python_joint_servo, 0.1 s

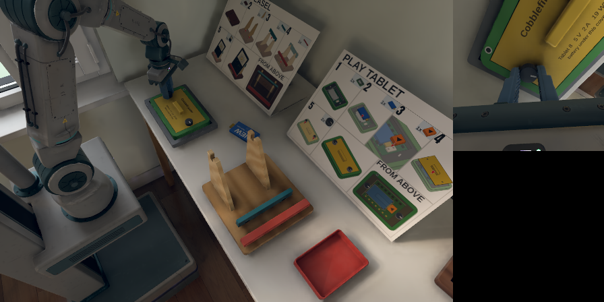R joints -4 16 24 118 -9 48 -90, 439 174 806, 0 0 -100, -84 -55 0, 24. Torso joints 333. Camera 173 -568 1473, 34 49 -80, 81 -58 -2
arm.servo_j([-0.073, 0.284, 0.412, 2.059, -0.158, 0.830, -1.574])
arm.gripper.move(0.024)
torso.move(0.333)

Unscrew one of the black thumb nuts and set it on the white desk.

arm.servo_j([0.024, 0.298, 0.524, 2.055, -0.196, 0.841, -2.098])
arm.gripper.move(0.000)
